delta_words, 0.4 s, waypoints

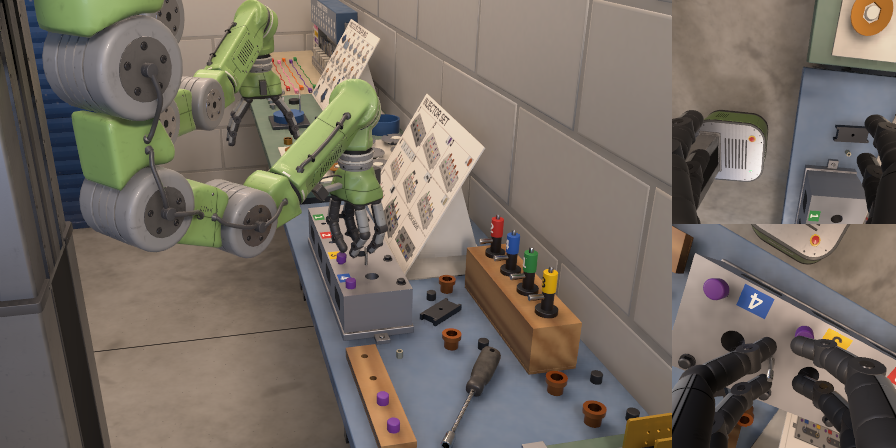R 25 558 1163, 0 100 1, -64 -1 77, 11, tips 18 -13 146, 18 13 147, -18 14 147, -18 -19 148. L -176 482 1592, 0 100 0, 96 0 26, 126, tips 18 74 147, 18 -74 147, -18 -74 147, -18 74 147. Base. Camera 682, -1 41 91, 100 2 0

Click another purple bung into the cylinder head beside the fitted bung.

R left 11 away 14 tipaway 0 close 11t500515493i500478490m500480490r500526487 L left 1 down 1 away 1 B500500500
